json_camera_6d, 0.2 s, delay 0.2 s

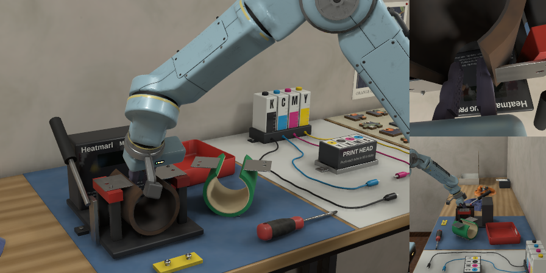R -127 84 1023, -24 71 66, -86 16 -48, 18. Camera 497, 0 -95 -31
{"arm": {"position": [-0.127, 0.084, 1.023], "rotation": [0.447, 0.682, -0.579, -0.862, 0.156, -0.482], "gripper": 0.018}}

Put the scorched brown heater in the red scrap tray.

{"arm": {"position": [-0.127, 0.056, 1.015], "rotation": [0.448, 0.682, -0.578, -0.861, 0.156, -0.485], "gripper": 0.028}}
